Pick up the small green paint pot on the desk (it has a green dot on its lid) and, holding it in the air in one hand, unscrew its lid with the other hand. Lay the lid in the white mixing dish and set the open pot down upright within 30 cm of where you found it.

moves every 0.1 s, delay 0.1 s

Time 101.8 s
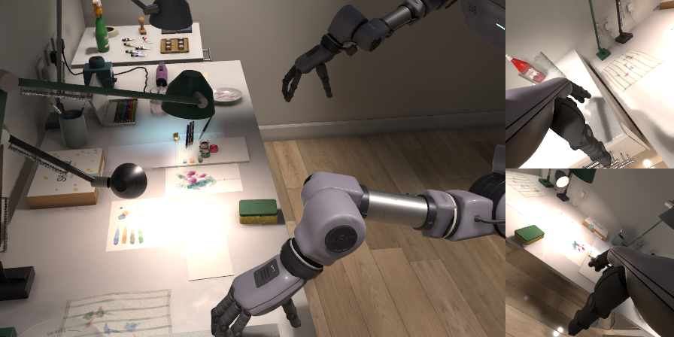C531 R542660617500600500401500488096t515488623i526605624m505606625r484606622l460602603e637600660 L505663408500600500599500512096t515512623i526395624m505394625r484394622l460398603e604629438

hold
Rm500498500
Rm500481499r501490501l500498501
Rm500456485r504458494l505476507
Rm500445462r505437467l511447495
Ri500499500m500458456r504448447l512439467
Rm500482468r501477457l507461453
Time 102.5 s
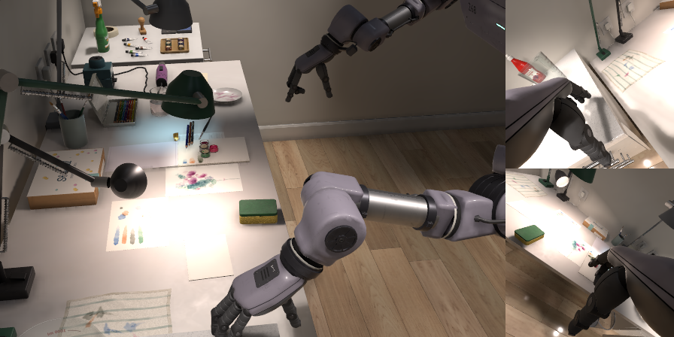C531 R542660617500600500401500488077t515488623i526605624m505553600r489551603l469561606e637600660 L505663408500600500599500512096t515512623i526395624m505394625r484394622l460398603e604629438

Rr500496478l502489465
Ri500501500m500499494r500499493l499502485
Rm500500496r500500495l500501494
Lm500502500
Rm500500498r500501498 Lm500519499r501511501l500502501
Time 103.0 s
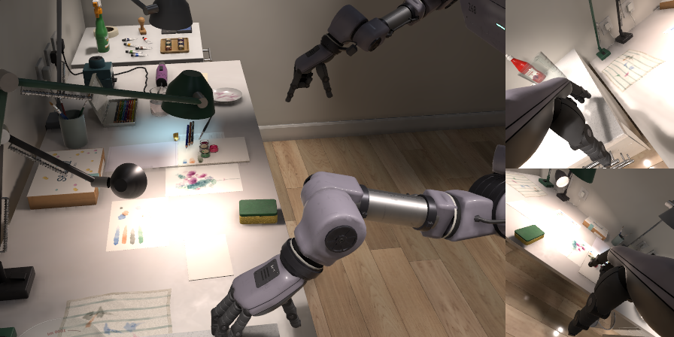C531 R542660617500600500401500488072t515488623i526605624m505544575r489539567l473538561e637600660 L505663408500600500599500512096t515512623i526395624m505394625r484394622l460398603e604629438

Lm500544485r504542494l505524507
Li500501500m500555462r505563467l511553495
Lm500542456r504551447l512561467
Lm500518468r501523457l507539453
Lr500504479l502511465
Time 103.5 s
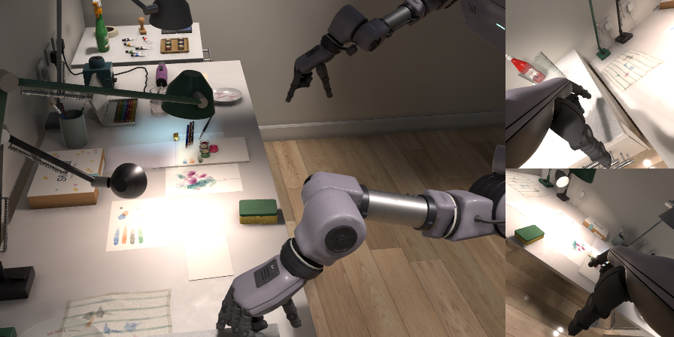C531 R542660617500600500401500488072t515488623i526605625m505544574r489540566l473537560e637600660 L505663408500600500599500512072t515512623i526396625m505455585r489460581l473460587e604629438

Lm500501494r500501493l499498485
Lm500500496r500500495l500499494
R500497500e500497500 L500497500
R500490500e500490500 L500490500r500499498e500490500
R500483500e500483500 L500483500e500483500
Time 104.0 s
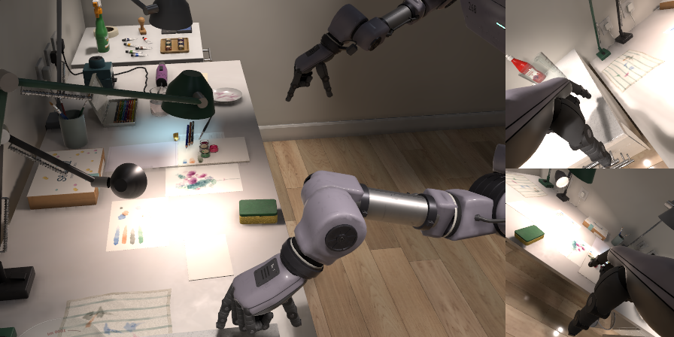C531 R542659617500600500401500488072t515488623i526605625m505544574r489540566l473537560e637600660 L505662408500600500599500512071t515512623i526396624m505456575r489460567l473462560e604629438

R500480500e499478501 L500479500e500480500
R500481500e501480500 L500481500e500480500
R500486501e502488498 L500487500e500485501
Re502496498
hold
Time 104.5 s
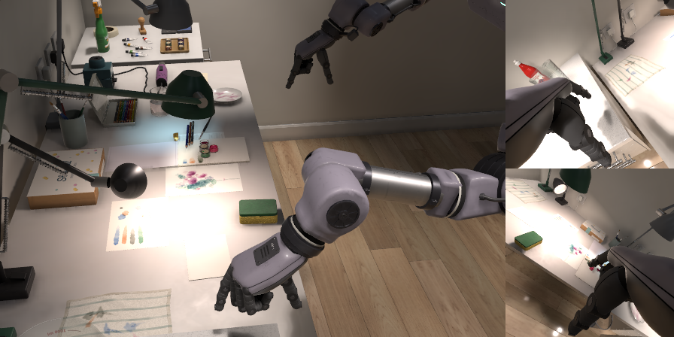C531 R542650617500600500401500488072t515488623i526605625m505544574r489540566l473537560e637590660 L505653408500600500599500512071t515512623i526396624m505456575r489460566l473463560e604619438

hold
hold
hold
R500500496t500502501i500498501 L508498513503500500500t500498501i499507501
R500500493t500506501i499494501 L516497527507500501500t500494501i499510501
R501503490499501500500t500509501i499491501 L522501535512500501500t500491501i499512501
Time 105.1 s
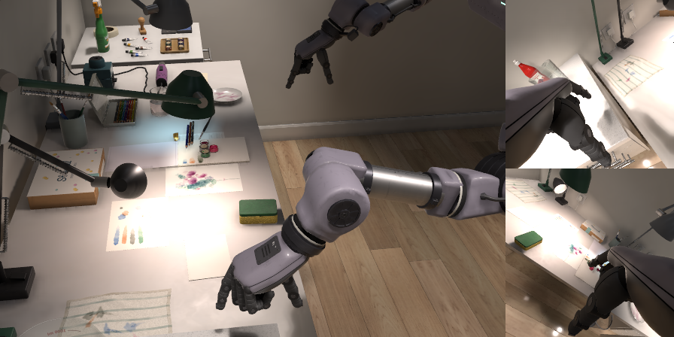C531 R541650616500600500401500488071t515488623i526605625m505544574r489540566l473537560e638592658 L506653410500600502599500512070t515512623i526397625m505456575r489460566l473463560e605620438

R500506489498502500500t500511501i499490500 L524504538517500501500t500489501i499510500
R499509487497502500500t500511501i499490500 L523505535520500502500t500489501i499510500
R499511486497503500500i499490500 L522505534521500502500i499511500
R499512485497503500500i499490500 L521506531520500501500t500496498i499511500
R499511485496503500500t500501498i499489500 L519506529520499501500t500494499i500505500
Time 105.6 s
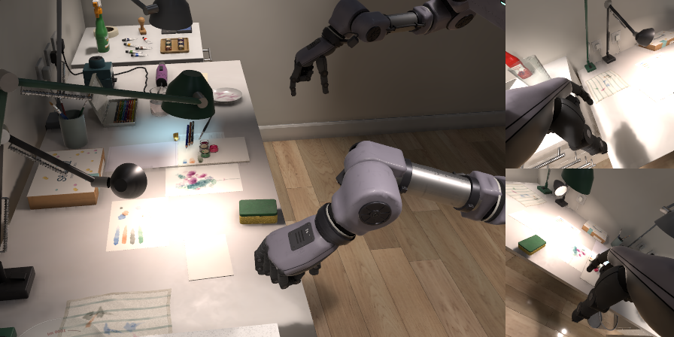C531 R542654610500600496400500492048t515504626i524589626m505544574r489540566l473537560e643611641 L518655431497595531599499512046t515497625i524415626m505456575r489460566l473463560e622624436

R499512485496504499500t500505499i499490500 L518507529521499502500t500491500i500505500
R499513486496504499500t500508500i500495500 L518507528521500502500t500490500i500503500
R499513486495504500500t500510500i500496500 L517506527520500502500t500498500i500503500
R500512486495504500500t500499500 L517507527520500502500t500490499i499513498m500500498r500500498l500500498
R500512487496504500500t500505500i499490499m500500499r500500499l500500499 L517508526520500502500t500501500i500501500m500501500r500500499l500500499
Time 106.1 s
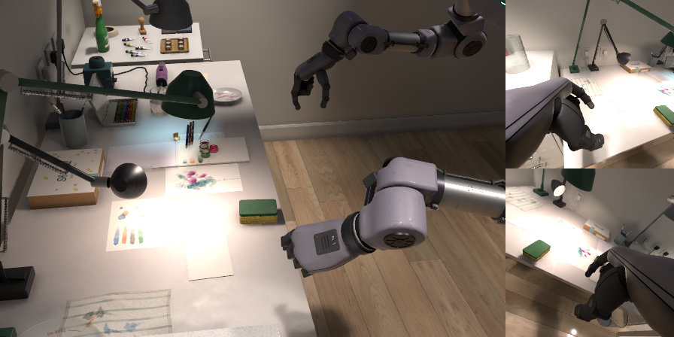C531 R541661601500599488400500498035t515511625i523577626m505544574r489540566l473537560e645623623 L528657447494578563599498512032t515487624i523424626m505456575r489460566l473463560e636624433

R499513486495504500500t500498500i500499500m500500501r500500499 L517507525520499502500t500498500l500500501
R499513486495504499500t500503500i500502500m500500501r500499500 L517507526519499502500t500499500m500500501r500500501l500500501
R500513487495504499500t500504499r500500501 L517508527519500502500
R500513487496504500500t500505500l500500501 L516508527520500501500
R500513487496504500500t500507499i499493499m500500499r500501499l500501500 L517508528520500501500
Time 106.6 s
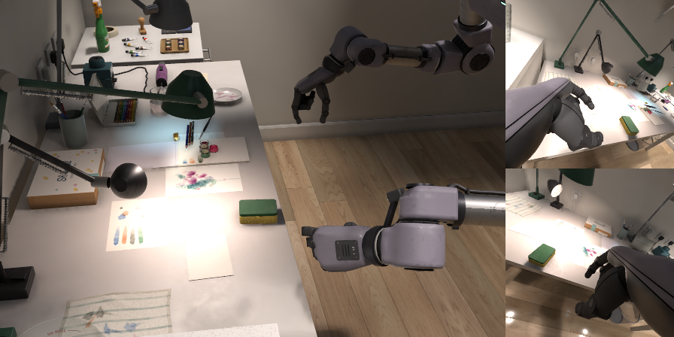C531 R541668593500598479400502506031t515513625i523575626m505544575r489540566l473537559e646628609 L537661463491550586599497512028t515483624i523425626m505456575r489460566l473463560e646624435

R499513487495504500500t500502500i500501500r500500499l500500501 L518509528519500502500
R499513486495504500500i500501500 L518509530519500502500
R500513486496503500500r500500501 L518509531519500502500
R499513486496503500500i500501500 L519509532519500502500
R499513488497503500500 L521510536520500501500
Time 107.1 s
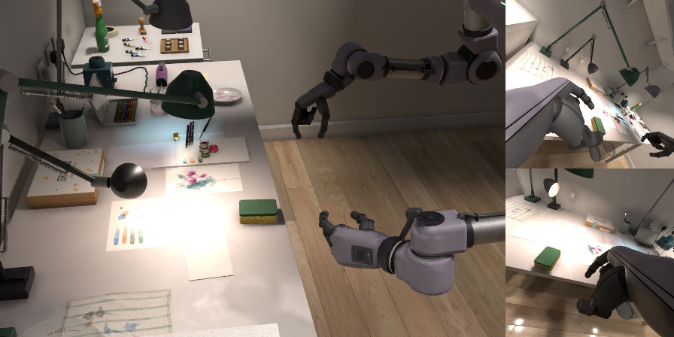C531 R540675586498596471401502513027t515518624i523575625m505544574r489540566l473537560e647630597 L547664479490516598599496511027t515483624i523425626m505456575r489460566l473463560e651627443

R500511489497503500500 L522511537519500501500
R500510490 L522510537517500502500
R500508491498501500500 L520509535514500502500
R500505495 L512506522508500501500
L504502507
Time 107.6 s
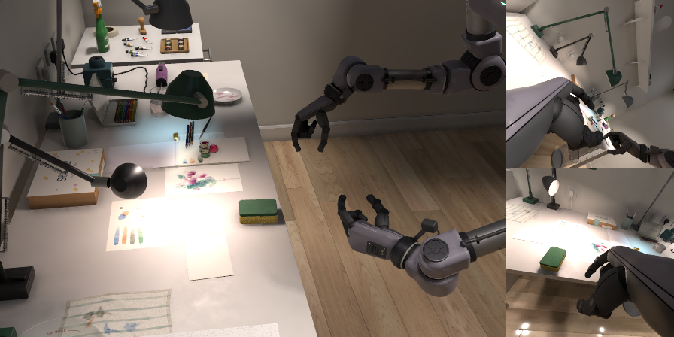C531 R540681579497594466401503517027t515518624i523575625m505544574r489540566l473537560e647631589 L558668499489482598599495511027t515483624i523425626m505456575r489460566l473463560e654631460

hold
hold
R500500500
B502494500
B506485500
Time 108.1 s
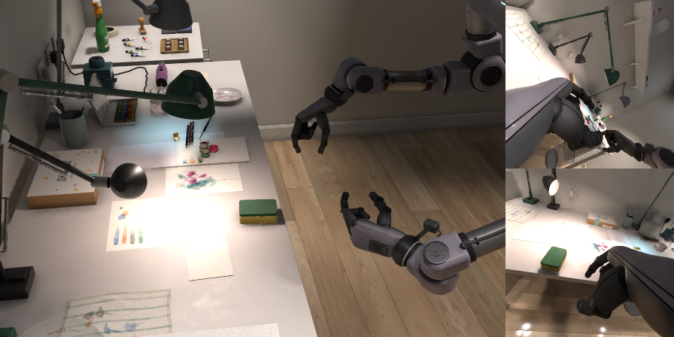C531 R540681579497594466401503517027t515518624i523575625m505544574r489540566l473537560e647631589 L559668501489480597599495510027t515483624i523425626m505456575r489460566l473463560e654632461

L499500502501500500500 B511474500
B515464500
B518455500
B520449499
B522444499
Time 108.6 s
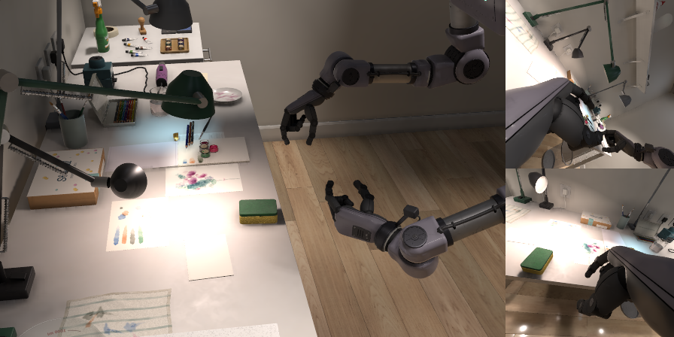C531 R532681593497594466402503517027t515518624i523575625m505544574r489540566l473537560e639631603 L551668515489480597599495510027t515483624i523425626m505456575r489460566l473463560e646632476

B524440500
B525439500
B524441500
B522444500
B520449500
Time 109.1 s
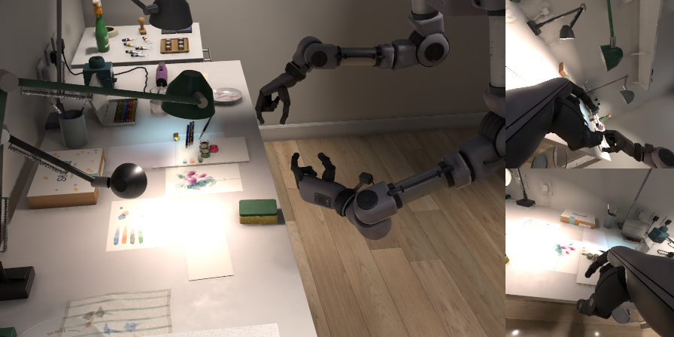C531 R515681624497594466402503517027t515518624i523575625m505544574r489540566l473537560e622631634 L535668546489479597599495510027t515483624i523425626m505456575r489460566l473463560e629632506

B518454499
B515463499
B511473500
B506483500
B502493500
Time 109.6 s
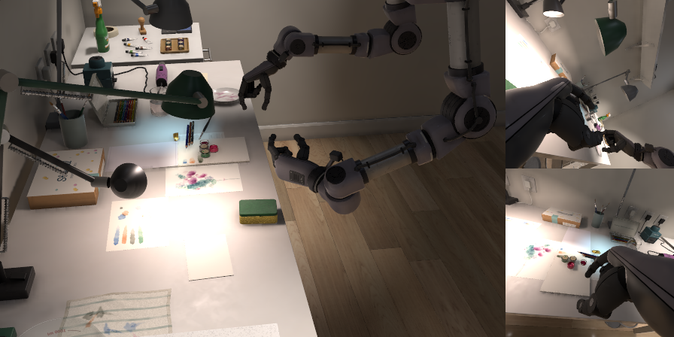C531 R504681646497594466402503517027t515518624i523575625m505544574r489540566l473537560e610631655 L523668568489479597599495510027t515483624i523425626m505456575r489460566l473463560e618632528

hold
hold
hold
hold
hold
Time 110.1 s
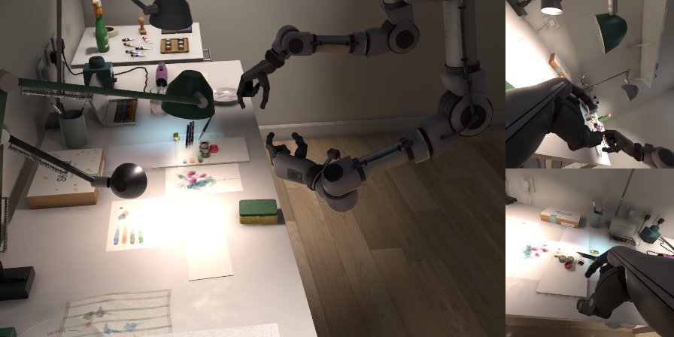C531 R503681648497594466402503517027t515518624i523575625m505544574r489540566l473537560e610631657 L522668569489479597599495510027t515483624i523425626m505456575r489460566l473463560e617632529

hold
R487503493
R472507487
R460510481
R457513479
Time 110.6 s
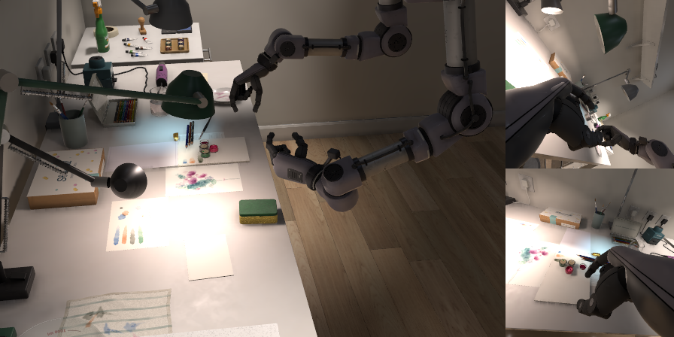C531 R495684644497594466402503517027t515518624i523575625m505544574r489540566l473537560e604633654 L522668570489479597599495510027t515483624i523425626m505456575r489460566l473463560e617632530

R457515478
R459516480
R466516484
R476516488
R489510494
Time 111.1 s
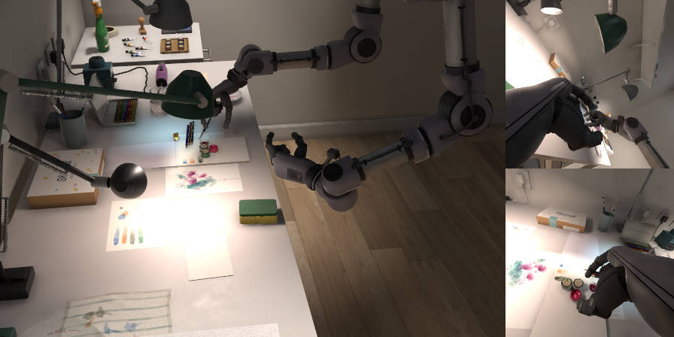C531 R474692634498594466402504517027t515518624i523575625m505544574r489540566l473537560e581634644 L522668570489479597599495510027t515483624i523425626m505456575r489460566l473463560e617632530

hold
hold
hold
R495505490500499500500
R490511481500498500500
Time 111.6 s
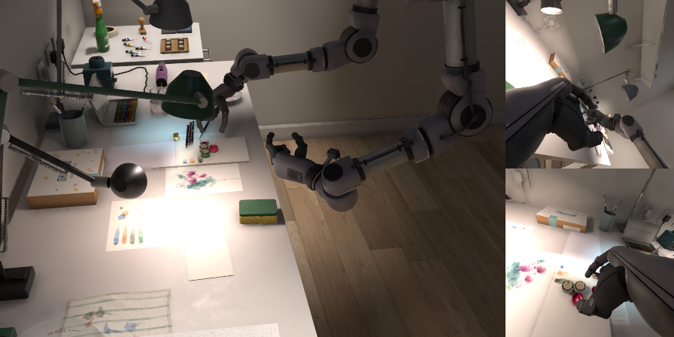C531 R472694632497594466402503517027t515518624i523575625m505544574r489540566l473537560e578633643 L522668570489479597599495510027t515483624i523425626m505456575r489460566l473463560e617632530

R488516479500497500500
R491520484500496500500
R495520491
R497517495500498500500
R499513497
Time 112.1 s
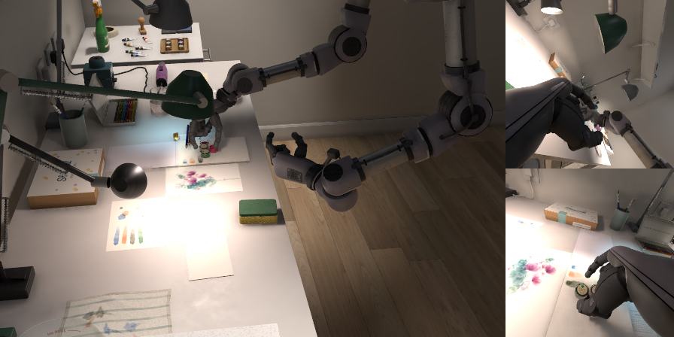C531 R468703624499594465401504512027t515518624i523575625m505544574r489540566l473537560e570632639 L522668570489479597599495510027t515483624i523425626m505456575r489460566l473463560e617632530

R500510499
R500506500
hold
hold
hold
Rt500502500i500499500
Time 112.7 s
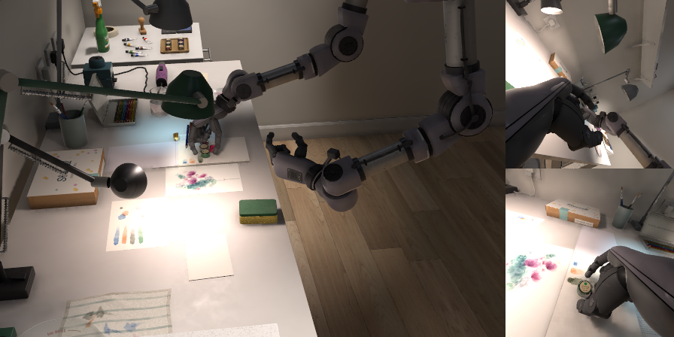C531 R467707623500594466401504511027t515518624i523575625m505544574r489540566l473537560e567631639 L522668570489479597599495510027t515483624i523425626m505456575r489460566l473463560e617632530

Rt500505500i500495500
R500499500
Rt500504500i500495500
Rt500504500i500495500
Ri500496500
Rt500504500i500495500
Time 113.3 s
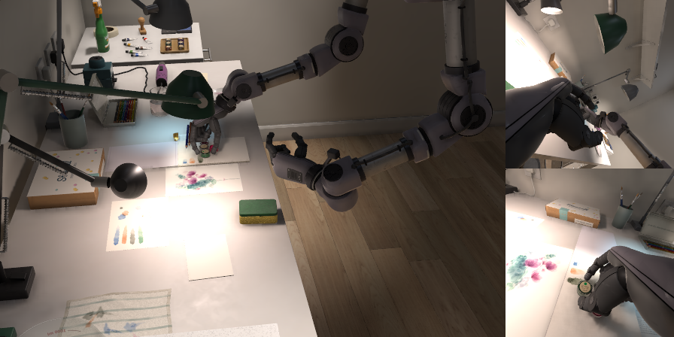C531 R468707623500594466401504511017t515524624i522568626m505544574r489540566l473537560e567631639 L522668570489479597599495510027t515483624i523425626m505456575r489460566l473463560e617632530

Rt500504500i500495500
Rt500504500i500495500
Rt500504499i500496499r500500499l500500499
Rt501509498i499491497m500500497r500500497l500500498
Rt501514496i499487495l500500497
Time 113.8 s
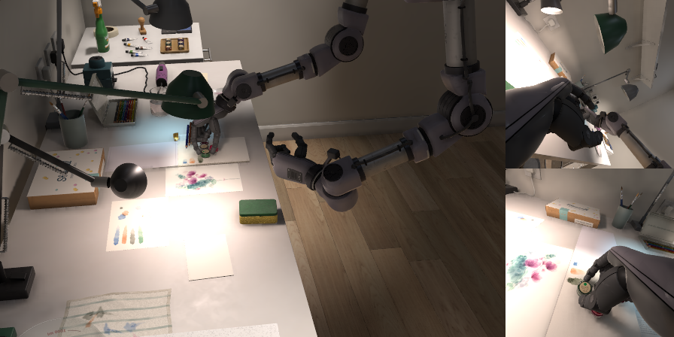C531 R467707623500594466401504511014t515526624i522565626m505544574r489540566l473537559e567631639 L522668570489479597599495510027t515483624i523425626m505456575r489460566l473463560e617632530

R500499500t502514496m500500497r500500497
R501491500t502515496i499486496m500500497r500500497l500500497 L498500504
R502481499500499500500m500500497 L496501508
R506470499499496501500t503514497m500500497r500500497l500500498 L495501511
R512462497498492502500m500500497r500500497l500500498 L494501512
